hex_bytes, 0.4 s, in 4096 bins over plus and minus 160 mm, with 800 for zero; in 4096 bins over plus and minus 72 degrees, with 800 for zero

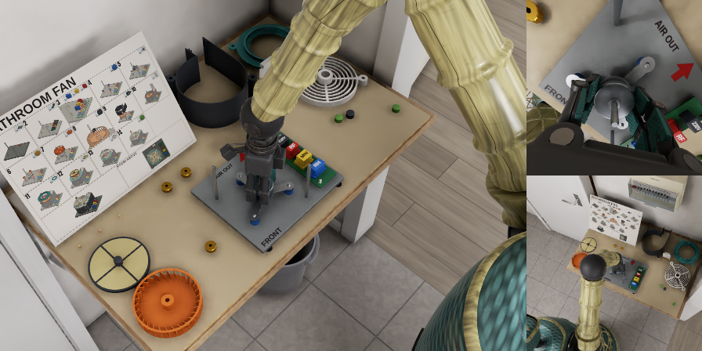R -4 1086 779, -1 100 0, 23 0 97, 53. Base. Camera 2008, 0 80 60, 100 0 0

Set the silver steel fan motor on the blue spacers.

7FF7FF8398008008009DB800800800
